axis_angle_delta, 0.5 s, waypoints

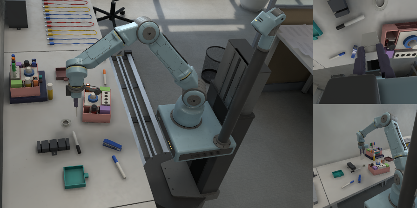R 614 -31 199, 1 0 -100, -6 -100 -1, 21. Base. Camera 774 1123 1313, -32 -67 -67, -95 28 16

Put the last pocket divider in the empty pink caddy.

position: -9.8 -14.8 1.3; rotation: -0.04 0.00 -1.00 4.6; gripper: 0.1
base: 0.0 0.0 0.0
